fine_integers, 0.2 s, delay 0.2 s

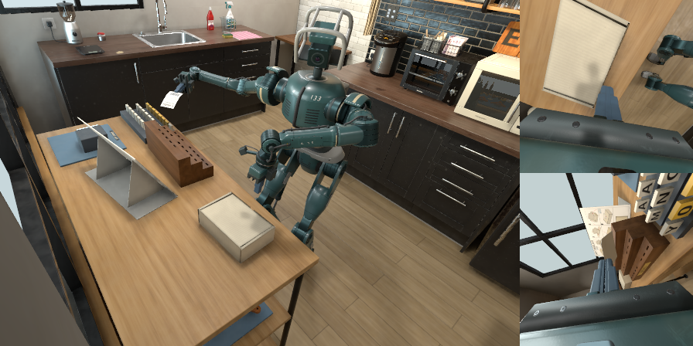R 263 -684 224, 92 36 -18, -17 -7 -98, 0. L 542 118 182, 4 -13 -99, -100 -5 -4, 0. Base. Camera 1210 616 875, -64 -48 -60, -64 77 7
26256,-68416,22388,-15171,10334,-8609,0,54180,11757,18177,22195,-21193,1863,0,0,0,0

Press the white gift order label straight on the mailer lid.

26228,-68370,22430,-15175,10330,-8607,0,54168,11771,18180,22194,-21191,1876,12,3349,4973,-713
